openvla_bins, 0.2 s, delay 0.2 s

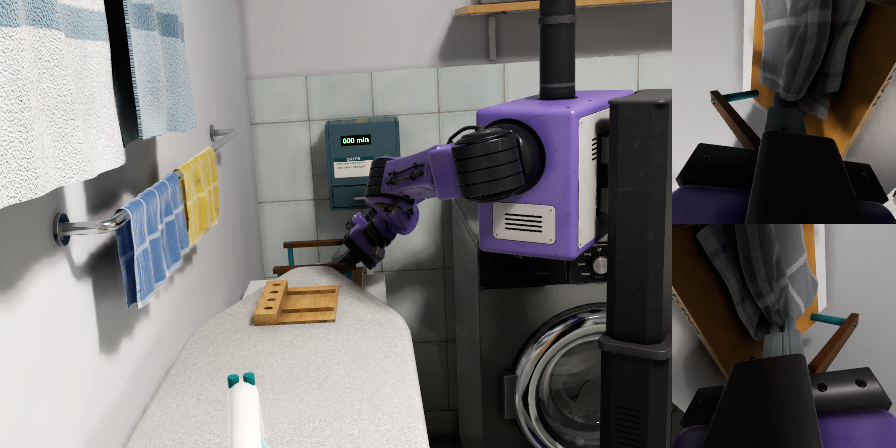R 5 87 1965, -72 68 15, -70 -70 -13, 4. L -3 116 1841, -71 65 26, 70 71 13, 2. Base. Camera 612, -7 -97 -23

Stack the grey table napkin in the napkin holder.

131 129 129 128 127 129 17 132 129 128 129 129 129 0 128 128 128
